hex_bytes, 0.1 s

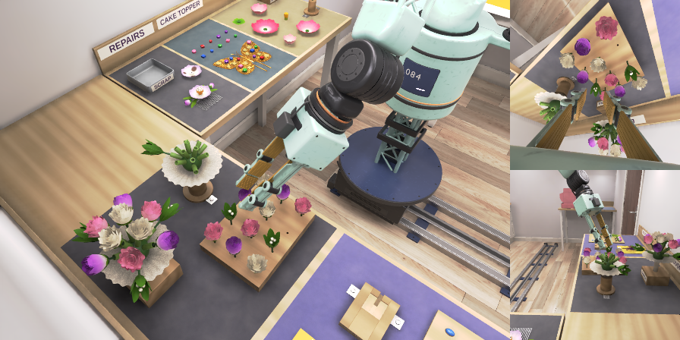R -18 626 460, -57 82 -8, 13 0 -99, 45. Camera 778, -1 77 64, 100 1 0

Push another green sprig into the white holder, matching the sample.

804807889800800800BE3
